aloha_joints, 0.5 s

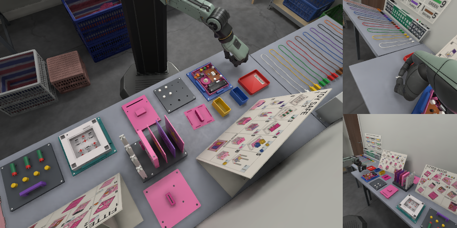R joints -53 2 80 11 -47 -5, 341 437 23, -12 8 -99, 57 82 -1, 0, tips 22 43 129, 25 68 131, 8 54 78, -14 51 69. Torso joints 819. Base. Camera 988 53 770, -45 5 -89, 9 100 1
[-0.920, 0.040, 1.404, 0.194, -0.814, -0.083, 0.00, 0.022, 0.043, 0.129, 0.025, 0.068, 0.131, 0.008, 0.054, 0.078, -0.014, 0.051, 0.069, 0.819, 0.000, 0.000, 0.000]

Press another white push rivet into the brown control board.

[-1.130, 0.055, 1.405, -0.401, -0.896, 0.334, 0.00, 0.023, 0.049, 0.126, 0.026, 0.062, 0.128, 0.008, 0.054, 0.077, -0.014, 0.052, 0.067, 0.819, 0.000, 0.000, 0.000]
